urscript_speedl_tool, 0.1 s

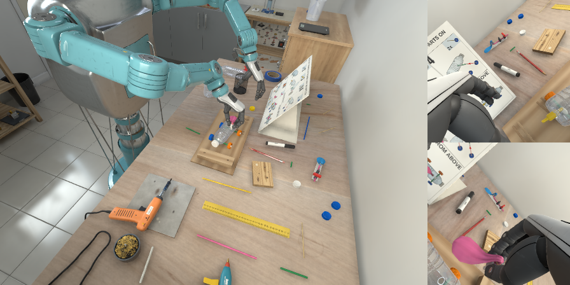R 113 564 658, -1 99 -11, 93 -3 -36, 5, tips 15 35 124, 23 55 126, 6 57 125. L 191 537 858, -26 96 -2, -85 -22 48, 94, tips 16 7 124, 21 -101 126, 4 -101 126. Base. Camera 1471, 5 72 70, 100 -7 0

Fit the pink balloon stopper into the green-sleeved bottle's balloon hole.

speedl(in_tool([0.052, -0.070, -0.003, 0.11, -0.08, 0.70]), a=5) # right
rq_move(255) # right
set_thumb([0.000, 0.000, 0.000]) # right
set_index([0.000, 0.000, 0.000]) # right
set_middle([0.000, 0.000, 0.000]) # right
speedl(in_tool([0.000, 0.000, 0.000, 0.00, 0.00, 0.00]), a=5) # left
rq_move(6) # left
set_thumb([0.000, 0.000, 0.000]) # left
set_index([0.000, 0.000, 0.000]) # left
set_middle([0.000, 0.000, 0.000]) # left
set_base([0.000, 0.000, 0.00])
